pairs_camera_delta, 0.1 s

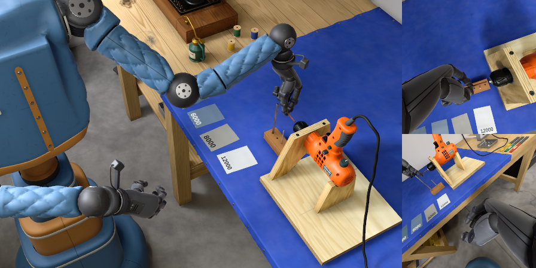R -133 143 1272, 4 -24 97, 86 50 9, 20, tips 16 29 124, 25 65 124, 6 65 124, -14 66 121. L 232 -73 1395, -33 90 28, -65 0 -76, 0, tips 26 -56 117, 26 -71 127, 6 -35 77, -12 -33 68. Camera 1188, -2 -64 -77

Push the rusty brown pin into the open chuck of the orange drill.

R: position x=+0 y=+0 z=+0 grip=+1 thumb thumb_x=+0 thumb_y=+0 thumb_z=+0 index index_x=+0 index_y=+0 index_z=+0 middle middle_x=+0 middle_y=+0 middle_z=+0 ring ring_x=+0 ring_y=+0 ring_z=+0 | L: position x=+1 y=+1 z=-1 thumb thumb_x=+0 thumb_y=-1 thumb_z=-1 index index_x=+0 index_y=+2 index_z=+0 middle middle_x=+0 middle_y=+1 middle_z=+1 ring ring_x=+0 ring_y=+0 ring_z=+0
